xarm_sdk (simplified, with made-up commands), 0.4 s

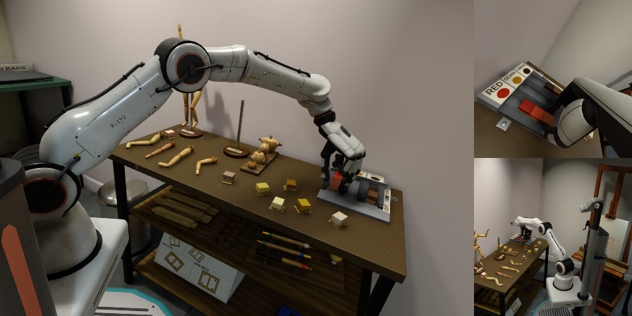R 344 -722 53, 1 0 -100, -53 -85 -1, 21, tips 21 36 177, 22 94 179, 9 62 91, -14 59 82, -31 58 74. Base. Camera -404 -333 450, 90 -7 -43, -3 -99 11
arm.set_servo_cartesian([344.3, -721.6, 53.0, -179.5, -0.4, -32.1])
arm.set_gripper_position(130)
arm.move_thumb(21.0, 36.1, 176.8)
arm.move_index(22.5, 94.1, 178.6)
arm.move_middle(9.3, 62.3, 91.3)
arm.move_ring(-13.9, 59.1, 81.7)
arm.move_little(-30.8, 58.2, 74.1)
base.move(0.0, 0.0, 0.0)

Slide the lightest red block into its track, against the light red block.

arm.set_servo_cartesian([356.3, -650.5, 76.2, -180.3, -2.2, -31.7])
arm.set_gripper_position(185)
arm.move_thumb(20.9, 30.9, 176.8)
arm.move_index(21.9, 102.2, 178.7)
arm.move_middle(9.3, 61.7, 103.2)
arm.move_ring(-13.9, 57.1, 89.8)
arm.move_little(-30.0, 56.0, 81.0)
